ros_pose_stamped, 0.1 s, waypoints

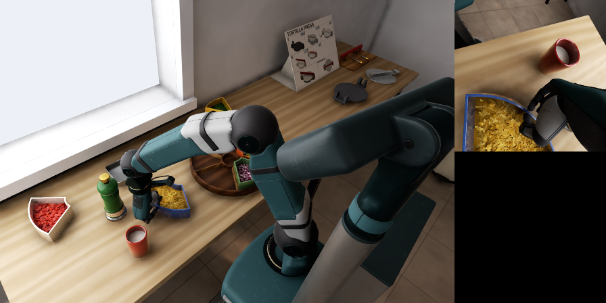R 453 166 826, 18 -57 -80, -23 76 -60, 1, tips 18 33 107, 19 55 107, 7 43 70. Camera -64 457 1645, 46 -55 -69, -72 -69 7
pose: {position: {x: 0.4533, y: 0.1656, z: 0.8256}, orientation: {x: -0.141, y: 0.938, z: -0.314, w: 0.048}}
gripper: {position: 0.0012}
thumb: {thumb_x: 0.0182, thumb_y: 0.0328, thumb_z: 0.1071}
index: {index_x: 0.0191, index_y: 0.0547, index_z: 0.1073}
middle: {middle_x: 0.0067, middle_y: 0.0433, middle_z: 0.0704}

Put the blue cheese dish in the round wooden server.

pose: {position: {x: 0.4532, y: 0.1656, z: 0.8456}, orientation: {x: -0.141, y: 0.938, z: -0.313, w: 0.048}}
gripper: {position: 0.0000}
thumb: {thumb_x: 0.0180, thumb_y: 0.0375, thumb_z: 0.1042}
index: {index_x: 0.0198, index_y: 0.0496, index_z: 0.1053}
middle: {middle_x: 0.0067, middle_y: 0.0433, middle_z: 0.0690}
